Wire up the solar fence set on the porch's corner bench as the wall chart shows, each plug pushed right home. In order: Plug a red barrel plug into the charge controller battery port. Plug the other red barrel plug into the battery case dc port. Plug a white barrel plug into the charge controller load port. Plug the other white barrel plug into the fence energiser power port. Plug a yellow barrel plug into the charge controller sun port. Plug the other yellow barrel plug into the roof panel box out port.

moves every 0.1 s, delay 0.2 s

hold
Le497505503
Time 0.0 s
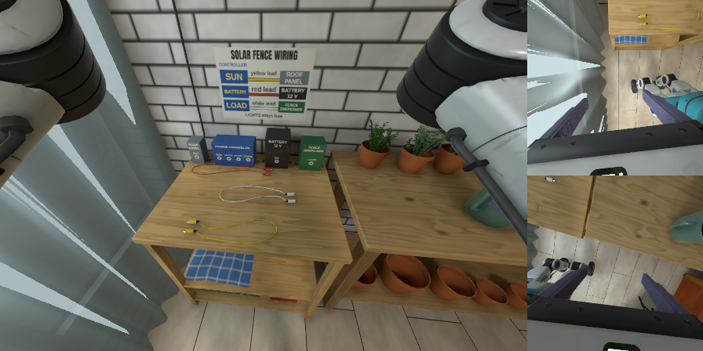C539 R621560301500600500600500504128e547506295 L390543267500600500600500504128e458502287 E498539

Le493512508
Le490516510
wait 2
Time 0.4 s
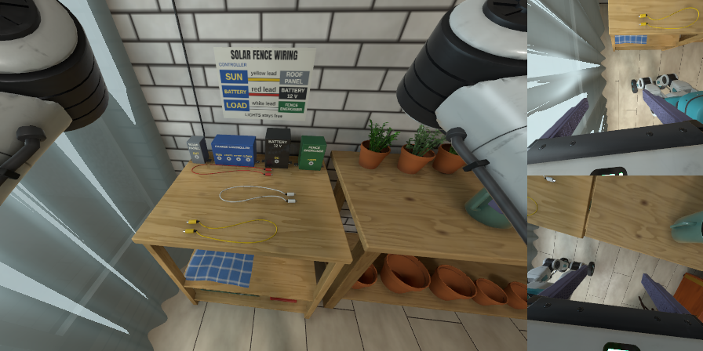C539 R621560301500600500600500504128e547506295 L390543267500600500600500505128e456504289 E498539

hold
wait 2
B500500498
B501500491
B503500480
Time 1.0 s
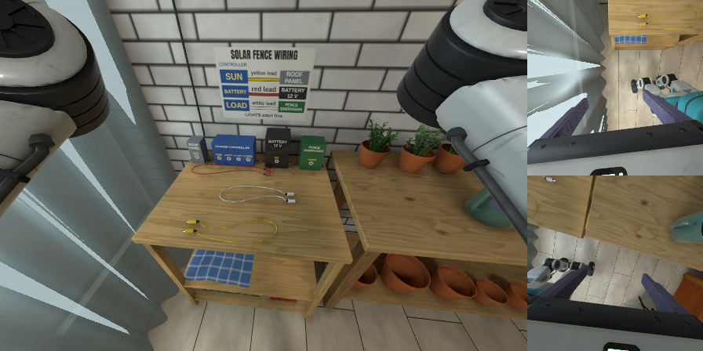C539 R621560301500600500600500504128e547506295 L390543267500600500600500504128e455507290 E498539

B505500469
R501501500 L501500501 B507500460
L501500501 B508500451
R501500499 B509499443
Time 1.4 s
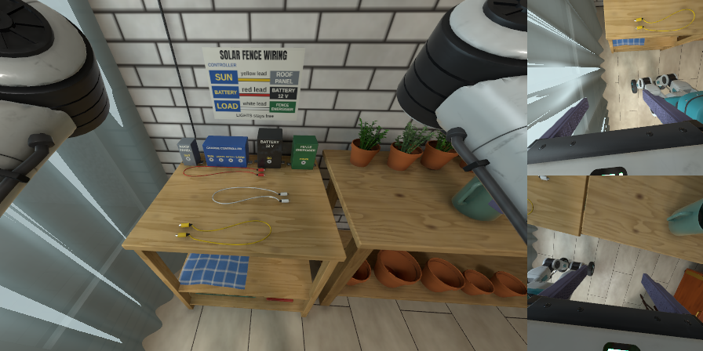C539 R621560301500600500600500504128e547506295 L390543267500600500600500504128e455506290 E498539

B510499436
B511499431
L500500501 B512499427
B512499424
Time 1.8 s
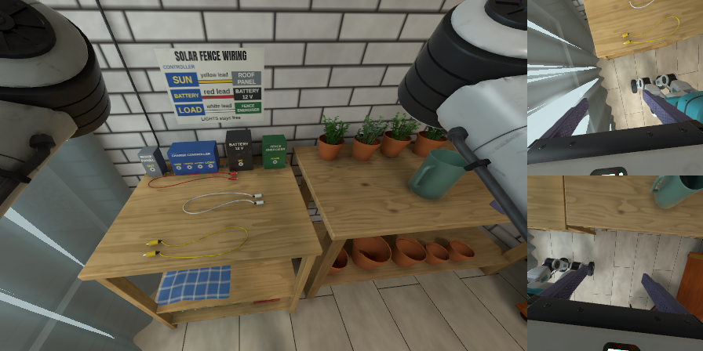C539 R621560301500600500600500504128e548506295 L390543267500600500600500504128e455507290 E498539

B512500423
B512500424
R500500499 B512499427
B511499431
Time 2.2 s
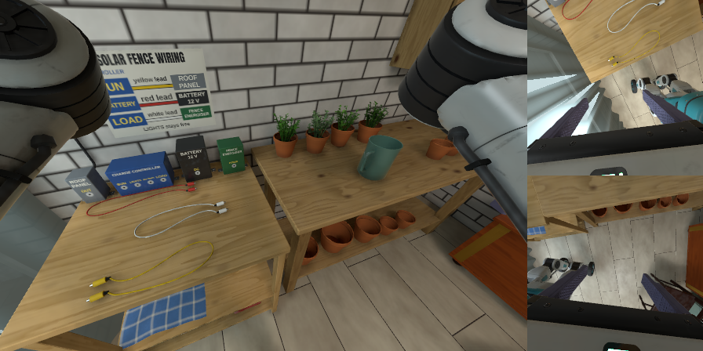C539 R621560301500600500600500504128e548506295 L390543268500600500600500504128e455507290 E498539

B510499436
B509499443
B508500451
R499500501 L500500499 B506500459
